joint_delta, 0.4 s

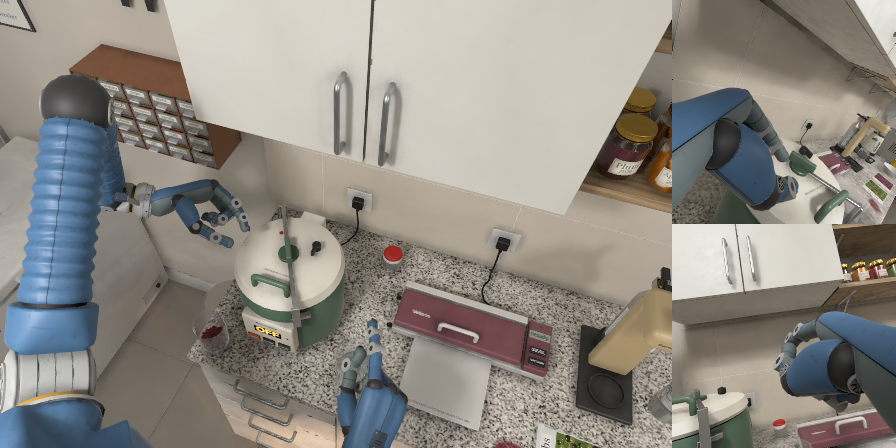R joints 101 6 39 117 -43 73 4, 534 230 300, 17 89 -41, 74 16 65, 0, tips 56 124 152, 50 176 193, 9 65 103, -18 60 95. L joints 148 44 -67 111 86 -88 -99, 400 657 342, 45 -74 -50, -89 -44 -14, 14, tips 26 -46 198, 28 -103 200, 11 -70 120, -19 -65 106. Torso joints 453. Camera 322 -165 1317, 26 58 -77, 91 -41 0

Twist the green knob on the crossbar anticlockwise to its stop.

R471400564477679519411500t500500500i500500500m500499500r500500500 L447462626364417549565500t500500500i500499500m500500500r500500501
